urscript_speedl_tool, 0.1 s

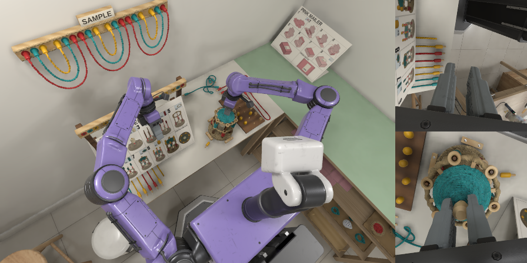R 233 885 563, 3 100 -3, -43 -1 -90, 19. L -88 783 367, 28 87 -41, 50 -50 -71, 19. Base. Camera 1096, 8 89 44, 100 -9 0

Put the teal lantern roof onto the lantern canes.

speedl(in_tool([-0.003, 0.000, 0.042, 0.00, 0.00, 0.00]), a=5) # right
rq_move(205) # right
speedl(in_tool([0.000, 0.000, 0.000, 0.00, 0.00, 0.00]), a=5) # left
rq_move(205) # left
set_base([0.000, 0.000, 0.00])
